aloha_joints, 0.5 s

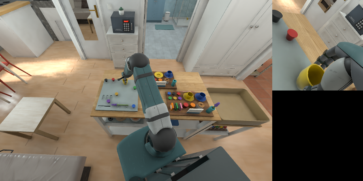R joints 5 57 88 -2 0, 718 -42 868, 2 0 -100, 100 -9 2, 48, tips 15 15 124, 21 78 125, 4 78 126. Torso joints 700. Base. Head -24 53. Camera 8 143 1644, 55 -24 -80, -40 -91 0
[0.086, 0.987, 1.529, -0.042, 0.000, 0.50, 0.015, 0.015, 0.124, 0.021, 0.078, 0.125, 0.004, 0.078, 0.126, 0.700, 0.000, 0.000, 0.000, -0.416, 0.920]

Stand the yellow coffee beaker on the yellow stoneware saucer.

[0.125, 0.848, 1.573, 0.053, -0.002, 0.34, 0.015, 0.023, 0.123, 0.021, 0.072, 0.125, 0.004, 0.076, 0.125, 0.700, 0.000, 0.000, 0.000, -0.416, 0.920]
